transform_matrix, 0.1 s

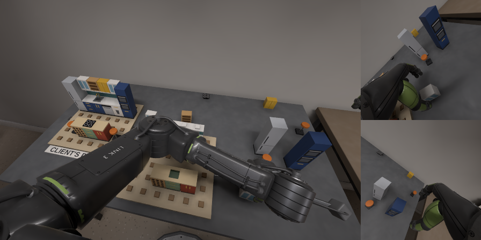R 462 -390 298, 1 1 -100, 100 0 1, 74, tips 15 2 124, 24 91 126, 7 91 125, -10 40 66, -21 39 59. L 331 -180 86, 0 1 -100, -99 13 0, 75, tips 15 -2 124, 23 -92 126, 6 -92 125, -10 -41 65, -22 -39 59. Base. Head 12 47. Camera 100 12 578, 67 14 -73, 21 -98 0
right matrix: 0.001 1.000 0.009 0.462 1.000 -0.001 0.008 -0.390 0.008 0.009 -1.000 0.298; gripper: 0.074; thumb: 0.015 0.002 0.124; index: 0.024 0.091 0.126; middle: 0.007 0.091 0.125; ring: -0.010 0.040 0.066; little: -0.021 0.039 0.059
left matrix: -0.128 -0.992 0.001 0.331 -0.992 0.128 0.011 -0.180 -0.011 0.000 -1.000 0.086; gripper: 0.075; thumb: 0.015 -0.002 0.124; index: 0.023 -0.092 0.126; middle: 0.006 -0.092 0.125; ring: -0.010 -0.041 0.065; little: -0.022 -0.039 0.059
base: 0.000 0.000 0.000
head: 0.210 0.821

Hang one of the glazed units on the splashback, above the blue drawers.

right matrix: 0.001 1.000 0.008 0.461 1.000 -0.001 0.008 -0.390 0.008 0.008 -1.000 0.298; middle: 0.006 0.091 0.125
left matrix: -0.138 -0.990 0.005 0.325 -0.990 0.138 0.004 -0.173 -0.005 -0.005 -1.000 0.067; gripper: 0.051; thumb: 0.015 -0.015 0.124; index: 0.023 -0.081 0.126; middle: 0.006 -0.079 0.125; ring: -0.010 -0.041 0.066; little: -0.021 -0.039 0.059
